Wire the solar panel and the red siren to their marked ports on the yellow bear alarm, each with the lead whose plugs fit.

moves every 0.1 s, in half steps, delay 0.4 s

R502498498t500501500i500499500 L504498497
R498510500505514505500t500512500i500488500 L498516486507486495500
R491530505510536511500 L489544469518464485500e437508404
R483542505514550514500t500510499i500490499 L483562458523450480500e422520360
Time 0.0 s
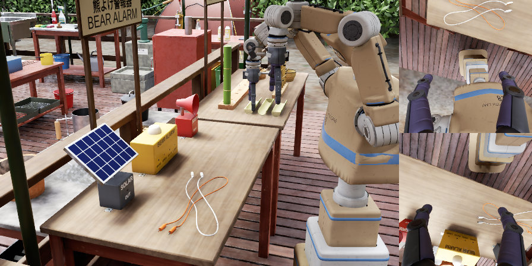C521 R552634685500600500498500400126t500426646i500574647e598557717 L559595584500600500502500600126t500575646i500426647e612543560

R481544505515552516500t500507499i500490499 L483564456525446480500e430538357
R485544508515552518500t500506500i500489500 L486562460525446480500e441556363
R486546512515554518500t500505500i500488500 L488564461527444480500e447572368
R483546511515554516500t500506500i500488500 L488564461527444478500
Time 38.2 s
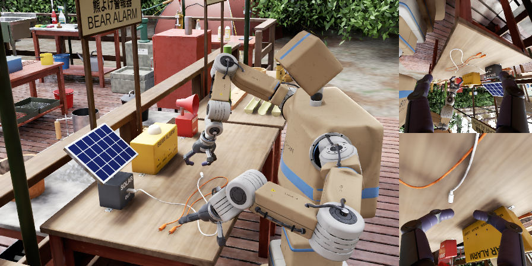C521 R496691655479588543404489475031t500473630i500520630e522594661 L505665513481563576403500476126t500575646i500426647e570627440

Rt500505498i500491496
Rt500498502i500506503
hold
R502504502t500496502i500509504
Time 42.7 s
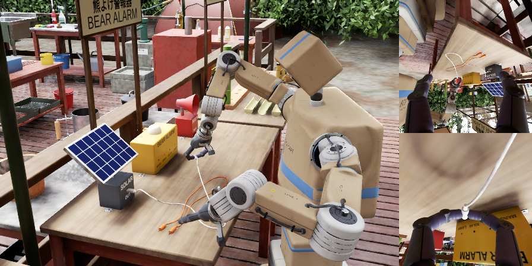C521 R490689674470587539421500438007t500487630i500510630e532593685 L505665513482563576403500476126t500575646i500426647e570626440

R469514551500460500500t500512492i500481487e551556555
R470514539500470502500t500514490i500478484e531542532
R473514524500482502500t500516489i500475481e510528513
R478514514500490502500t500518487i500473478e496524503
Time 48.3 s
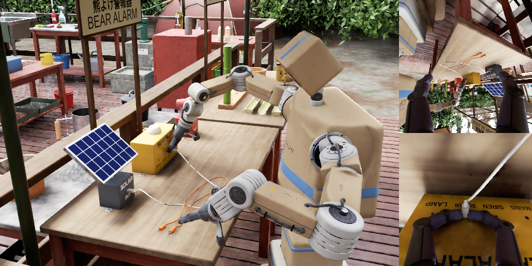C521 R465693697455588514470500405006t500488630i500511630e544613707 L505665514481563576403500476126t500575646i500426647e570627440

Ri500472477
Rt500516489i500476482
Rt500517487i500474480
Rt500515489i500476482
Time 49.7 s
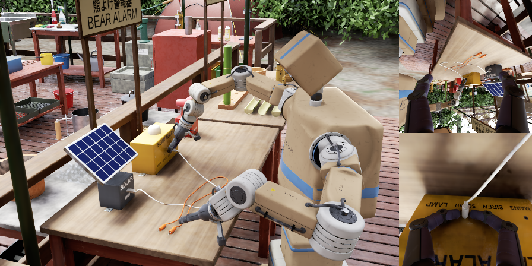C521 R465692697455588514470500405019t500481630i500517631e545613707 L505665514482563576403500476126t500575646i500426647e570627440

R542450485500488502500i500504500
R555450477500480502500
R557460461500472500500
R546472442500468498500e524488511
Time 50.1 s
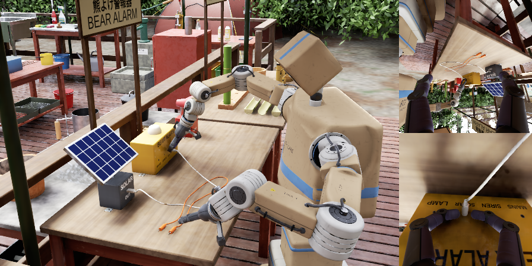C521 R467688696454588513472500404020t500481630i500518631e547611709 L505665514482563576403500476126t500575646i500426647e570627440

R524488421498470498500
R506500404498470500500
R496508395500470500500
R494508396500470500500
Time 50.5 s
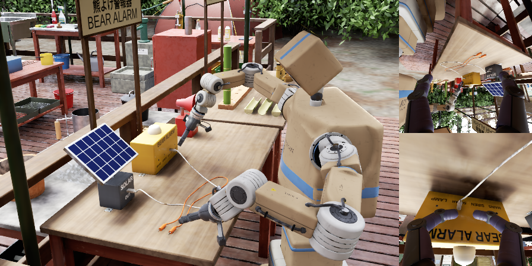C521 R479680686452587503493500400026t500479630i500521631e556610714 L505665514482563576403500476126t500575646i500426647e570627440

R492508398498472500500
R492510396498472500500e444490454
R492508396498470500500e446488450
R492506396498470500500e447496447
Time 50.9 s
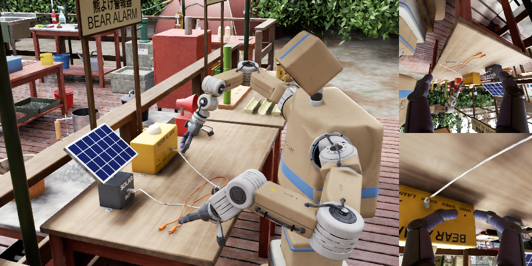C521 R478682666452587494513500401026t500479630i500521631e548608708 L505665514482563576403500476126t500575646i500426647e570627440

R492508394498472500500e449500445
R492510396498472502500e450502439
R493508400500472502500
R492508398498470502500
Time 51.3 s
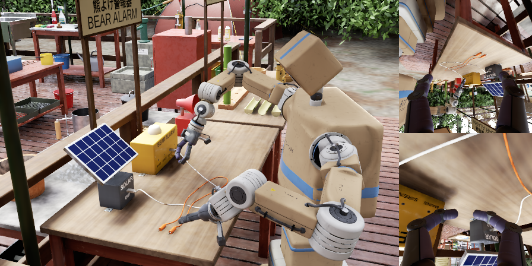C521 R475684640455588482536499407026t500479630i500521631e536606698 L505665514481563576403500476126t500575646i500426647e570626440

R493508400498472500500
R490506398498472500500
R492508396498472502500e468506422
R492508396498472502500e471510417
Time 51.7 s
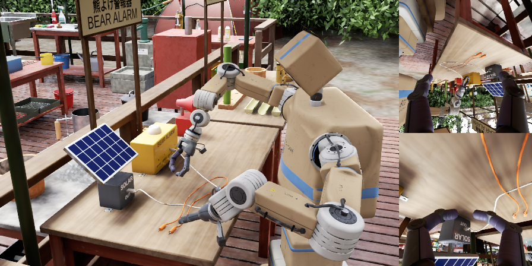C521 R474687620459587474553500415026t500479630i500521631e526606684 L505665513481563576403500476126t500575646i500426647e570627440

R491506400500472502500e477512418
R490508398498470502500
R492510398498472502500
R492508396498472502500
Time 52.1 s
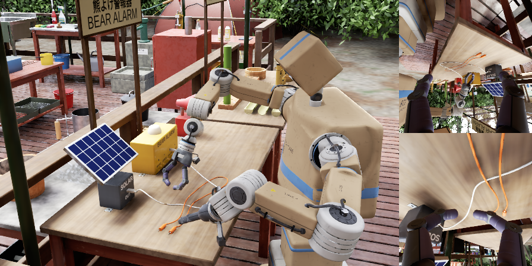C521 R471689594466587465572500430026t500479630i500521631e519608667 L505665513481563576403500476126t500575646i500426647e570627440

R492508396500472502500
R491508400500472502500
R494504434498482500500
R499498478
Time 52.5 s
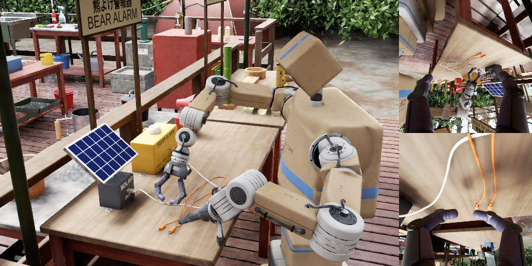C521 R469692574473587458584500445026t500479630i500521631e516612648 L505665513481563576403500476126t500575646i500426647e570627440

hold
hold
R503496504500500502500
hold
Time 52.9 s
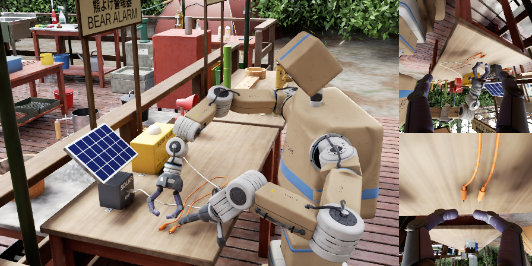C521 R468693558479587455590500457026t500479630i500521631e517616632 L505665513482563576403500476126t500575646i500426647e570627440

R503506504
R500526510500502500500
R498540512
R496538513
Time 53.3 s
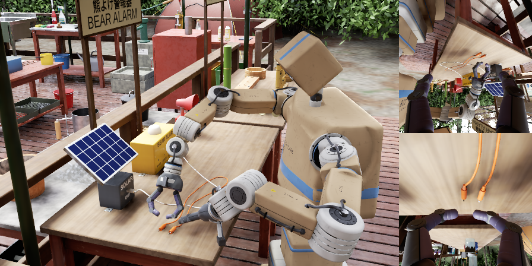C521 R468693559478587455590500457026t500479630i500521631e517616632 L505665513482563576403500476126t500575646i500426647e570627440

R494528511500502500500
R492516511
R489510510
R491512509
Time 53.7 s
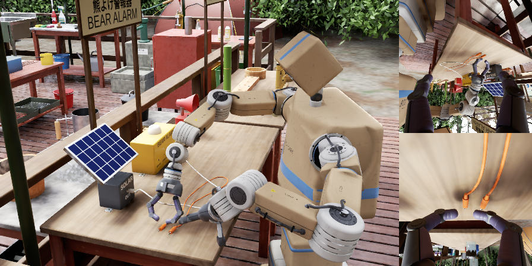C521 R467700560478587455590500456026t500479630i500521631e517620633 L505665513482563576403500476126t500575646i500426647e570627440

R495510507
R499504504
hold
hold
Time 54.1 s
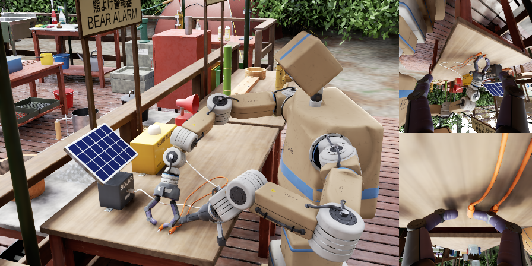C521 R464704562478587456590500456026t500479630i500521631e517624632 L505665513481563576403500476126t500575646i500426647e570627440

Rt500506501i500495501
hold
R503502504
Rt500502500i500495500
Ri500495500
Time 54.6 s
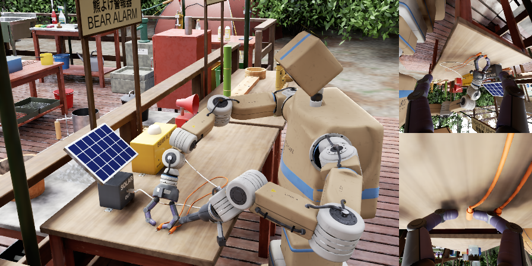C521 R464705562478587455590500456025t500479629i500521630e517624631 L505665513482563576403500476126t500575646i500426647e570627440

Rt500502500
Rt500502501i500496501
Rt500503501i500496501
R504502501t500500499i500497499
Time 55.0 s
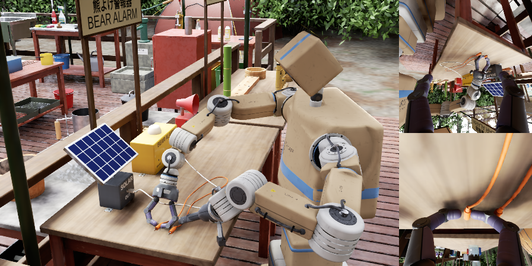C521 R464705562478587455590500456013t500485630i500515630e517624631 L505665513482563576403500476126t500575646i500426647e570627440

Rt500508494i500485490
Rt500515489i500476481
Rt500518487i500473478
Ri500473479
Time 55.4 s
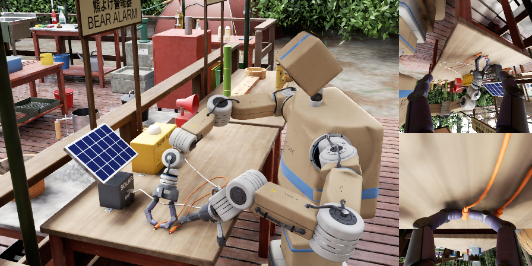C521 R464705562478587455590500456009t500487630i500512631e517624631 L505665513481563576403500476126t500575646i500426647e570627440

R505502503t500519487i500471478
hold
hold
R504504501
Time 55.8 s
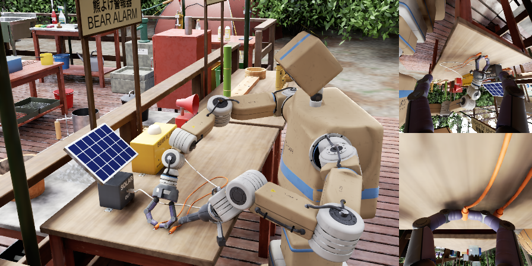C521 R463705562478587456590500456007t500488628i500511629e517624631 L505665513482563576403500476126t500575646i500426647e570627440

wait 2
R506476513500510500500
R509454529500520500500
R510450555498526500500
R514462581500530500500t500518487i500473478
R515470599500534500500t500515490i500477483
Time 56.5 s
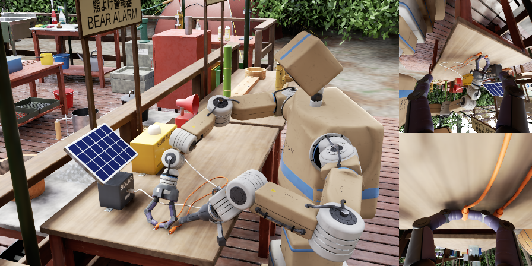C521 R464705563478587456589500455007t500488629i500511630e517623633 L505665513482563576403500476126t500575646i500426647e570627440

R514474605500536498500t500517488i500475480e505476586
R515476609500536498500t500518486i500472477e510476581
R515478611502536498500t500519486i500471476e516478578
R515478609500536498500
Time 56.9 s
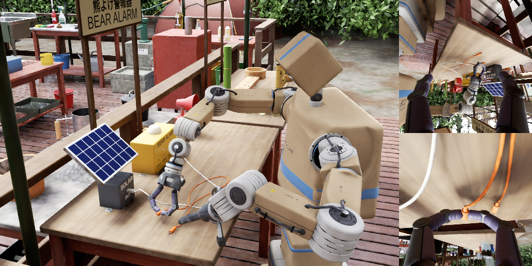C521 R465696576468587461578501437006t500488629i500511630e515616651 L505665513482563576403500476126t500575646i500426647e570627440

R514480607500536498500
R513482611502536498500
R513486609502536498500
R513492609502536498500e529492554
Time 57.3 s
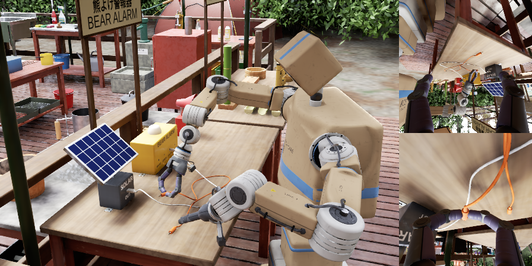C521 R468691603458587472555500417006t500488629i500511630e519611669 L505665513482563576403500476126t500575646i500426647e570627440

R515500611500536498500e533494556
R515504609500536498500
R513504609502536500500t500516488i500475480
R513508611502538500500t500513491i500479485
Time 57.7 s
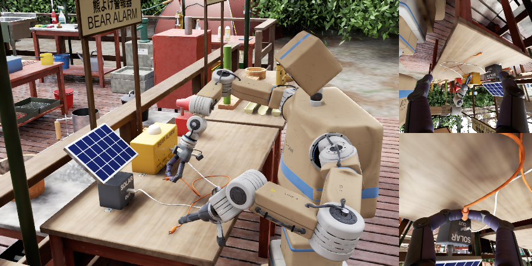C521 R470688624454587483534499406006t500488629i500511630e525609684 L505665513482563576403500476126t500575646i500426647e570627439

R513508611500538498500t500510494i500484490
R512506607500536498500t500509495i500486491
R512506603502534500500e533506533
R506508590502532500500e521506521
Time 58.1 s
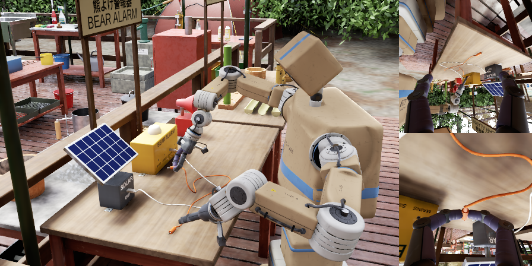C521 R473689651451587498503499400006t500488629i500511630e534611696 L505665513482563576403500476126t500575646i500426647e570627440

R494510570502526500500e509504509
R484514543502518500500
R481516523500512500500
R487508508
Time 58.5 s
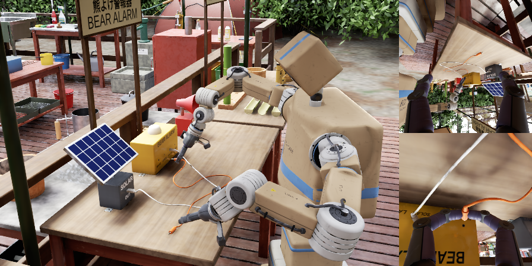C521 R475691673453588510478499403007t500488630i500511630e541613704 L505664514481563576403500476126t500575646i500426647e570627440

R496502503t500510494i500484491
hold
hold
hold
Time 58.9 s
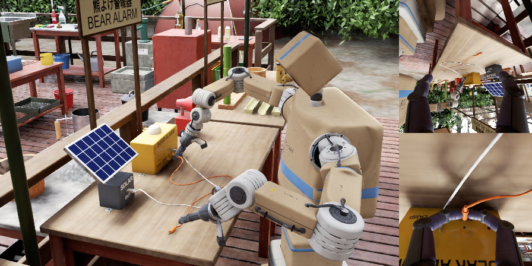C521 R472695680455588514468499405007t500488630i500511630e540614704 L505665514482563576403500476126t500575646i500426647e570627440

R494492501
R488488502500498500500
R486486502500496500500
R488488504
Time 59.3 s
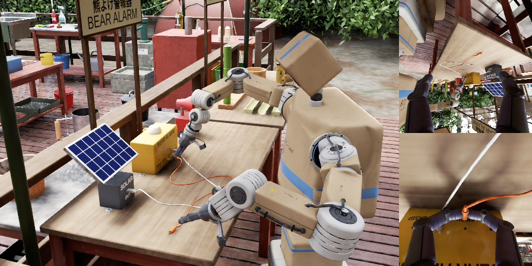C521 R471695680455588515468499405006t500488630i500510631e540614704 L505665514481563576403500476126t500575646i500426647e570627440

R488492504500498500500
R490494503
R490496503
R490496503
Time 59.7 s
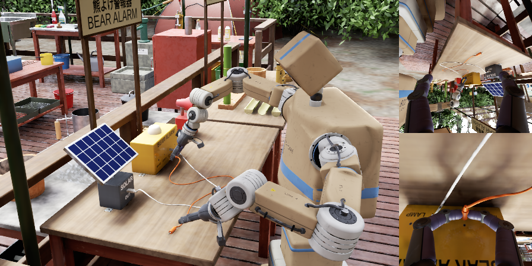C521 R468693680454588514470499405006t500488630i500510631e539613703 L505665514482563576403500476126t500575646i500426647e570627440

R492498503
R493498505
hold
Rt500512493i500483489
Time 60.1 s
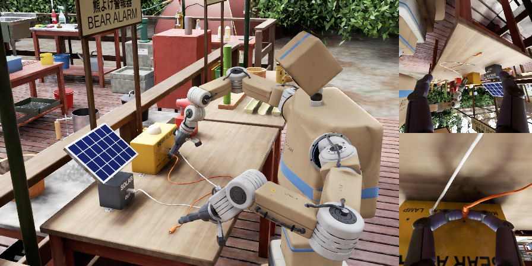C521 R466693681455588513470499404006t500488630i500510631e538613702 L505665514482563576403500476126t500575646i500426647e570627440

Rt500514491i500480486
Rt500516490i500477483
Rt500518487i500473479
R494496503t500520486i500471476
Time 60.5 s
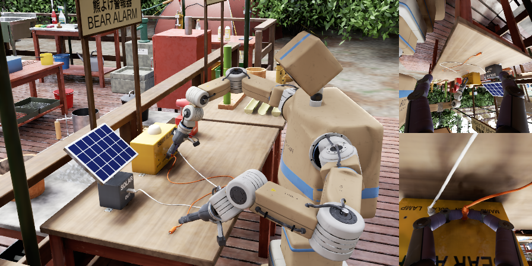C521 R464693682455588514471499404006t500488630i500511630e538613702 L505665514481563576403500476126t500575646i500426647e570627440

R488496504t500521484i500470474
R488496504
hold
R490496503
hold
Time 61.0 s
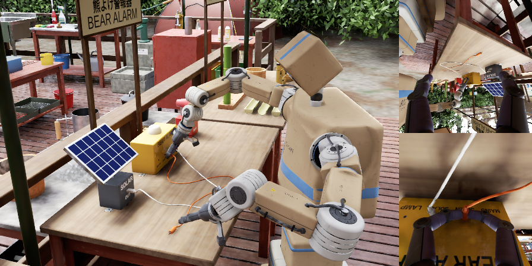C521 R463693682455588514470500404006t500488630i500511630e538613701 L505665514481563576403500476126t500575646i500426647e570627440

R492496501
R492496501
R492496503
R490496503
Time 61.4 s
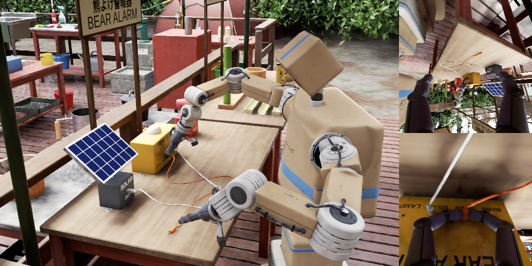C521 R462693682455588514471500404006t500488630i500511630e537613701 L505665514482563576403500476126t500575646i500426647e570627440

R488496504
R486494504
hold
hold
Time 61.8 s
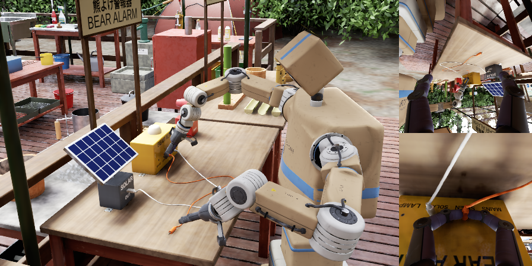C521 R462693682455588514471500404006t500488630i500511630e537613700 L506665513481563576403500476126t500575646i500426647e570627440

R492496501
R496496501
R500496500
R504496497
R506498497
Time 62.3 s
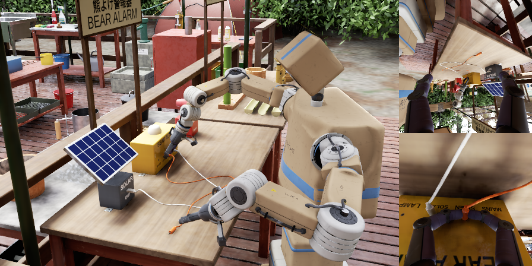C521 R462693683455588514471500404006t500488630i500511630e537614700 L506665513481563576403500476126t500575646i500426647e570627440

hold
hold
Rt500511493i500482489
Rt500500499i500499500
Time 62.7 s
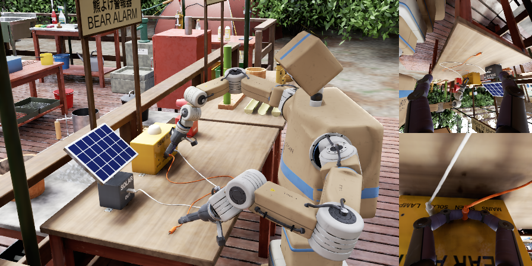C521 R462693682454588514470499405006t500488630i500511631e537614701 L505665514482563576403500476126t500575646i500426647e570627440

Rt500498500i500502500
Rt500496500i500504500
Rt500495500i500507500
Rt500495500
Rt500498500i500503500
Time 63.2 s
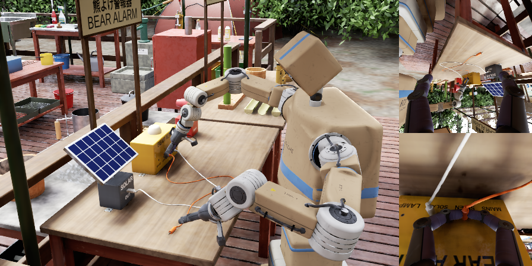C521 R462692682454588514470499404007t500487630i500511631e537614701 L505665514481563576403500476126t500575646i500426647e570627440

hold
R508486499500498500500t500501500
R519464495500496500500
R537450488500490500500t500497500i500504500
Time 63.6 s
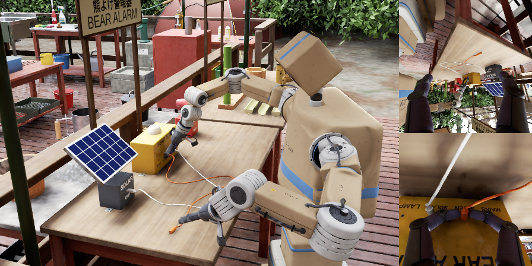C521 R463693682454588514470499404020t500481630i500517631e537614701 L505665514482563576403500476126t500575646i500426647e570627440

R554450482500482500500
R558458467500474500500i500503500
R551470448500470500500e522482513
R535484428500468500500
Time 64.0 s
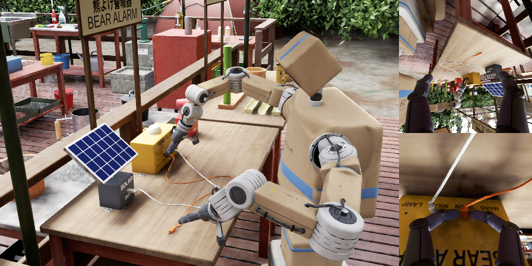C521 R467686681454588512474499403020t500481630i500518631e541611704 L505665514482563576403500476126t500575646i500426647e570627440

R518498408500468500500
R507506400500468498500
R502508396498468498500
R502510396498468500500
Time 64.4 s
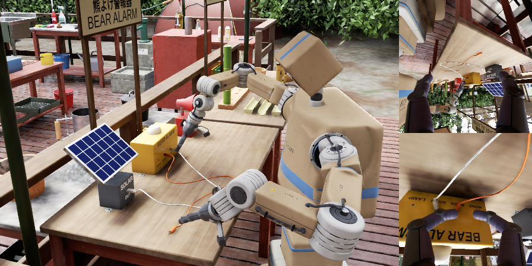C521 R476680672452588503492499400026t500479630i500521631e545608707 L505665514482563576403500476126t500575646i500426647e570627440

R500510397498468502500e454496448
R500510397498470500500
R502510394498470500500
R502510394498468500500
